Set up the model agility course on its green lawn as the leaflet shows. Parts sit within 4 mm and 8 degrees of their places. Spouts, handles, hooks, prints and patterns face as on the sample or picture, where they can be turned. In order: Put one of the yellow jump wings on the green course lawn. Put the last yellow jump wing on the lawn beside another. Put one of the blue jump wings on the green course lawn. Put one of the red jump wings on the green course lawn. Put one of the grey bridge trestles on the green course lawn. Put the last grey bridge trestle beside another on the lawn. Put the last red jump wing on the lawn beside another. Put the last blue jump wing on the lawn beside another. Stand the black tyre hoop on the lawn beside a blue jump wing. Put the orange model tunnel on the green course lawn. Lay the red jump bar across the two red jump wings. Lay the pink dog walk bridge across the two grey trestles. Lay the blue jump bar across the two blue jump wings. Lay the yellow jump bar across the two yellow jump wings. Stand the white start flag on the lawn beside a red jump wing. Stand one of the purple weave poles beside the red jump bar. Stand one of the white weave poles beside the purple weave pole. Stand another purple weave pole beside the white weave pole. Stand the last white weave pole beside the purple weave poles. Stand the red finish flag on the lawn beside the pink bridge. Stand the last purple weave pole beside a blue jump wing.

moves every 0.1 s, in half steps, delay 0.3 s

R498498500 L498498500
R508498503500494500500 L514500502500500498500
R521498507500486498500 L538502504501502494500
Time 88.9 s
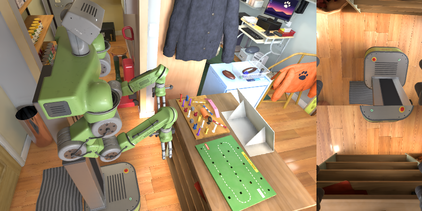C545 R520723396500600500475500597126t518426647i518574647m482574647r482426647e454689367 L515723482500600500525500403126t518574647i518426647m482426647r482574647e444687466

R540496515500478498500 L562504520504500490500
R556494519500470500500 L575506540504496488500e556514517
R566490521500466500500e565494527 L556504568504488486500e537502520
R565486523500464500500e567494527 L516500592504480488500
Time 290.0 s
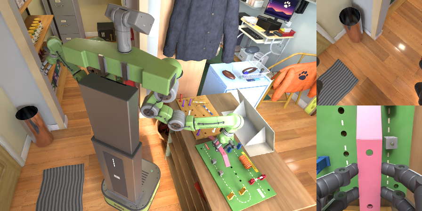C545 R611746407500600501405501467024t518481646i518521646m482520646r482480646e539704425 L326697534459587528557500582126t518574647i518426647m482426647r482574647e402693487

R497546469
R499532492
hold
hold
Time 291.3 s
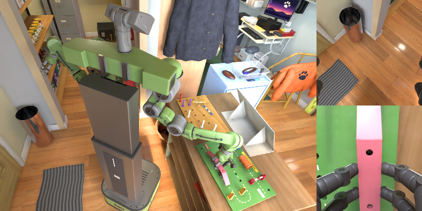C545 R608757387501600500406500466024t518481646i518521646m482520646r482480646e539708420 L326697534459587528557500582126t518574647i518426647m482426647r482574647e402693487

R502504500500498502500
R504510501502496502500
R504514501502496502500
R502516500
R500514500
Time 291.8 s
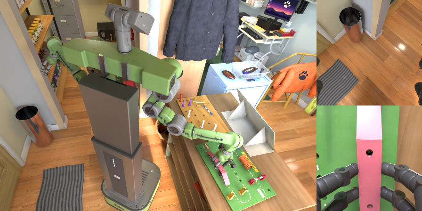C545 R608757387500600500406500466024t518481646i518521646m482520646r482480646e540707420 L326697534459587528557500582126t518574647i518426647m482426647r482574647e402693487

R498514500 L500500500
R498514500
R500512500
hold
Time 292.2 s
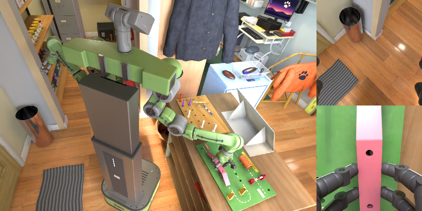C545 R609760387499600500407499464024t518481646i518521645m482520646r482481646e540708420 L326697534459587528557500582126t518574647i518426647m482426647r482574647e402693487

hold
R500502500
R500496500500500500500
R498496500500504500500
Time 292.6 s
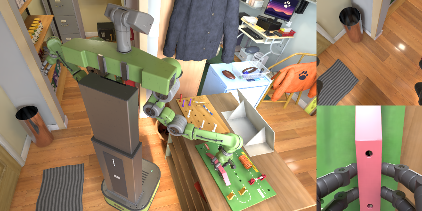C545 R609760387500600500407500464024t518481646i518520645m482520646r482481646e540708420 L326697534459587528557500582126t518574647i518426647m482426647r482574647e402693487

R496496499500506500500
hold
hold
R500502500502500500500
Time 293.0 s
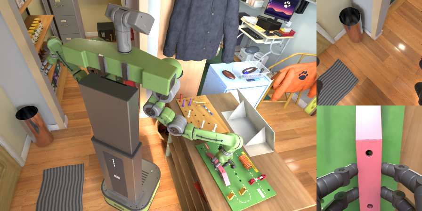C545 R608760387499600500406499465024t518481646i518520645m482520646r482480646e540708420 L327697534459587528557500582126t518574647i518426647m482426647r482574647e402693487

R500506498506500501500t500520492
R500508498506500501500
R500508498506500499500
R500508500506500499500
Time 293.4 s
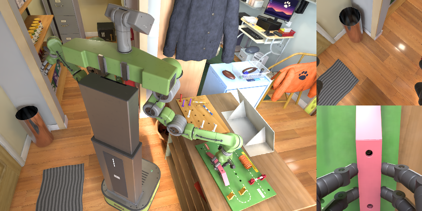C545 R608760388499600500406499467024t518481646i518520645m482520646r482480646e540708420 L326697534459587528557500582126t518574647i518426647m482426647r482574647e402693487

R500506500
R500504500502500500500
Re502478498
Re500478500 Le500502500
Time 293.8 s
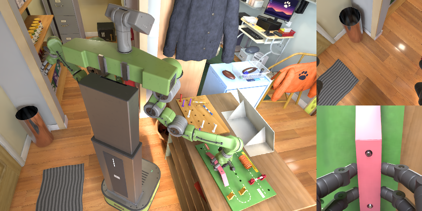C545 R608761387499600505406501467024t518481646i518520645m482520646r482480646e540708419 L327697534459587528557500582126t518574647i518426647m482426647r482574647e402693487

hold
hold
Rt500516494i500477491m500476490r500523490
Rt500505499i500492498m500491498r500508498
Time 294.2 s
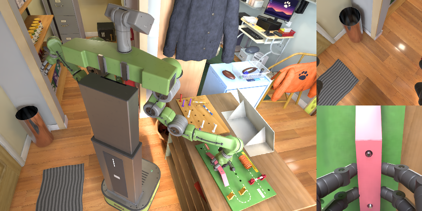C545 R608761387499600505406501467024t518481646i518520645m482520646r482480646e541706419 L326697534459587528557500582126t518574647i518426647m482426647r482574647e402693487

Rt500499500i500501500m500501500r500499500
Rt500499500i500501500m500501500r500499500
Rt500499500i500501500m500502500r500499500
Rt500498500i500502500m500502500r500499500
Rt500496500i500504500m500504500r500497500
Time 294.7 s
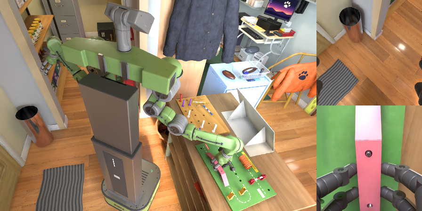C545 R608761387499600505406501467027t518479646i518522646m482522646r482478646e540705419 L326697534459587528557500582126t518574647i518426647m482426647r482574647e402693487

hold
Ri500502500r500497500
Rt500498500r500497500
Ri500501501m500501500
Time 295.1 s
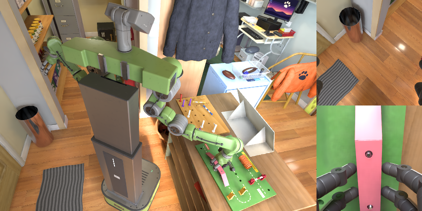C545 R608762387499600506406501467033t518475646i518525646m482525646r482476646e540706419 L327697534459587528557500582126t518574647i518426647m482426647r482574647e402693487

hold
Rm500501500
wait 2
R499476504
R500452512t500502500i500497500m500498500r500502500
R504438539500498500500t500505500i500495500m500495500r500505500
R505442568i500495500
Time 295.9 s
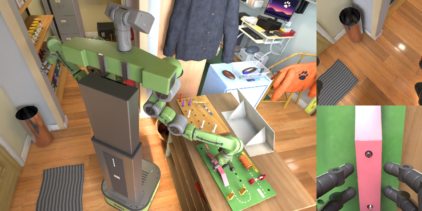C545 R608762387499600506406501467038t518473646i518527647m482527646r482473646e540705419 L326697534459587528557500582126t518574647i518426647m482426647r482574647e402693487

R510458591500496500500t500504500i500495500m500495500r500505500
R510476603500496500500t500504500i500495500m500495500r500505500
R511488607500496500500t500501500i500498500m500499500r500501500
R511490607500496500500t500506498i500490497m500491497r500509497
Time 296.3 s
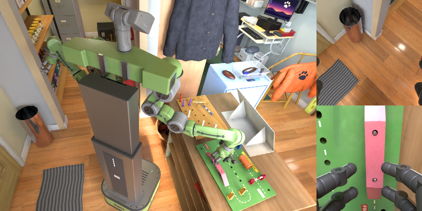C545 R609751395500600505406501466030t518477646i518523647m482524646r482477646e539701421 L326697534459587528557500582126t518574647i518426647m482426647r482574647e402693487

R509490607500496500500t500502500i500499500m500498500r500502500
R509490607500496500500t500506498i500491497m500492497r500508497
R509492607500496500500t500499501i500503501m500502501r500498501
R511490607500496500500
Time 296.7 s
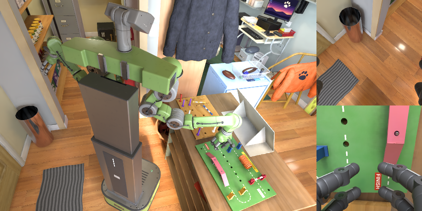C545 R611747417500600504407501463021t518481646i518518646m482519646r482481646e537701427 L326697534459587528557500582126t518574647i518426647m482426647r482574647e402693487

R511490607500494500500m500504502r500496502
R511490607
R509490607500496500500
R509488607500496498500
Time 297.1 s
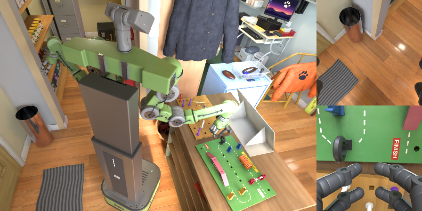C545 R613745440500600502408501461017t518483646i518516646m482516645r482484645e539702431 L326697534459587528557500582126t518574647i518426647m482426647r482574647e402693487

R511488607500496498500
R512488605502496500500
R510490605502496500500
R510490605500496498500
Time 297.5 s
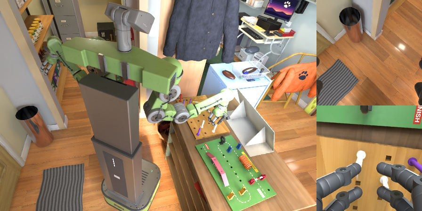C545 R615743463500600501409500458019t518482646i518518646m482518646r482482646e545701438 L326697534459587528557500582126t518574647i518426647m482426647r482574647e402693487

R510494605500494498500
R510502605
R510522599500496500500
R510544591500496498500
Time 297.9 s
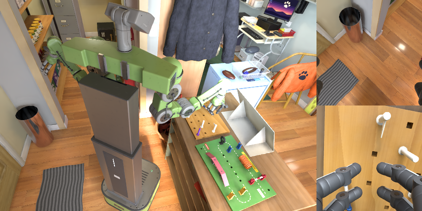C545 R617741485500600500411500455019t518482646i518518646m482518646r482482646e552699448 L327697534459587528557500582126t518574647i518426647m482426647r482574647e402693487

R507570568
R505586543502498498500
R503580521
R503560507
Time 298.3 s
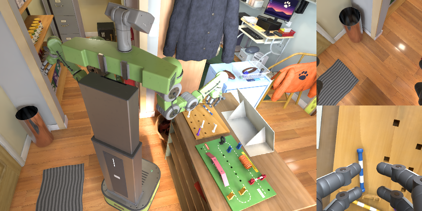C545 R618745507500600499412499452020t518482646i518518646m482518646r482482646e559698461 L326697534459587528557500582126t518574647i518426647m482426647r482574647e402693487

R502534498
hold
hold
hold
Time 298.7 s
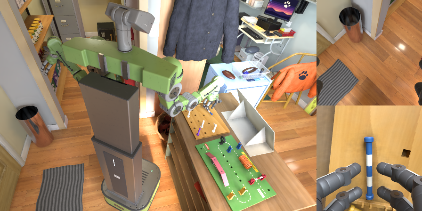C545 R619761514500600499413499451020t518482646i518518646m482518646r482482646e560702464 L327697534459587528557500582126t518574647i518426647m482426647r482574647e402693487

hold
hold
hold
R501498496
hold
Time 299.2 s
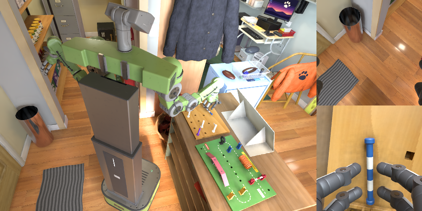C545 R619763514500600500413500451020t518482646i518518646m482518646r482482646e560703464 L326697534459587528557500582126t518574647i518426647m482426647r482574647e402693487

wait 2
R498510500500502500500
R498522500
R498526500502502502500
R498524498
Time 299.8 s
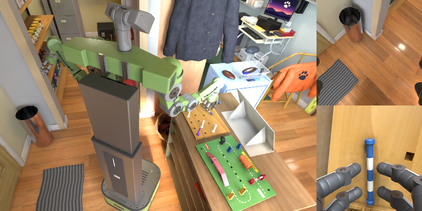C545 R619762513501600500413500451020t518482646i518518646m482518646r482482646e560703464 L326697534459587528557500582126t518574647i518426647m482426647r482574647e402693487

hold
hold
R500502498t500502500i500498500m500498500r500502500
Rt500504500i500496500m500495500r500504500
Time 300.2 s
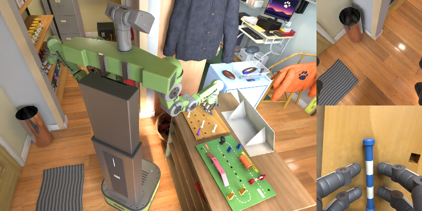C545 R619768514499600500412500452019t518482646i518518646m482518646r482482646e560704464 L327697534459587528557500582126t518574647i518426647m482426647r482574647e402693487

Rt500504500r500504500
Rt500504500i500496500m500495500r500504500
Rt500504500i500496500m500495500r500504500
Rt500504500i500496500m500495500r500504500
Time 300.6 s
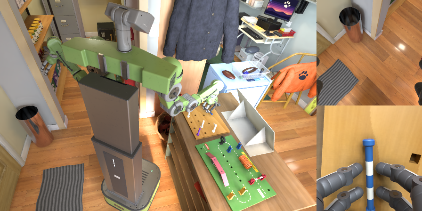C545 R619768514500600500412500452015t518485646i518516646m482516646r482484646e560705464 L326697534459587528557500582126t518574647i518426647m482426647r482574647e402693487

Rt500504500i500496500m500495500r500504500
Rt500501499i500498499m500498499r500502499
Rt500504498i500494497m500493497r500507497
Rt500507497i500489495m500488495r500512495
Rt500509496i500488495m500487494r500513494
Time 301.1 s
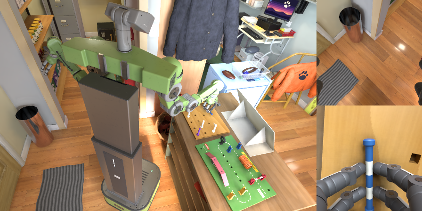C545 R619767514500600500412500452007t518489647i518512647m482511647r482488647e560705464 L326697534459587528557500582126t518574647i518426647m482426647r482574647e402693487

hold
Rr500512495
hold
hold
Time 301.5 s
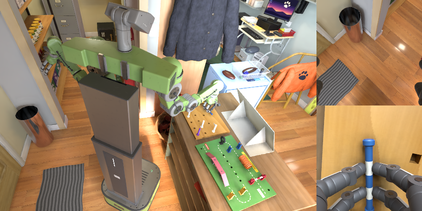C545 R619768514500600500412500452005t518490646i518511646m482510646r482489646e560705464 L326697534459587528557500582126t518574647i518426647m482426647r482574647e402693487

R499478496
R501452492500498500500
R508426475500490498500
R511416455500480500500
R517430434500472500500
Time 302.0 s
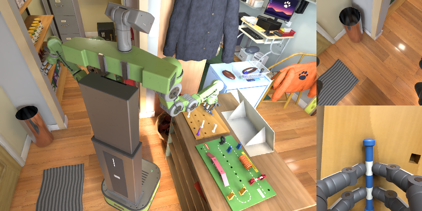C545 R619767513499600500412500452005t518490646i518511646m482510646r482489646e560705464 L326697534459587528557500582126t518574647i518426647m482426647r482574647e402693487

R523454423500466500500
R524476415498464502500
R524484415498462502500
R523488417498462500500
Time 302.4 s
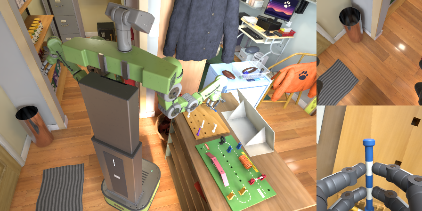C545 R621751505501600501419501442005t518490646i518511646m482510646r482489646e560701459 L326697534459587528557500582126t518574647i518426647m482426647r482574647e402693487

R523490417500464500500
R523490417500464500500
R523488417498464500500
R523488417498464500500
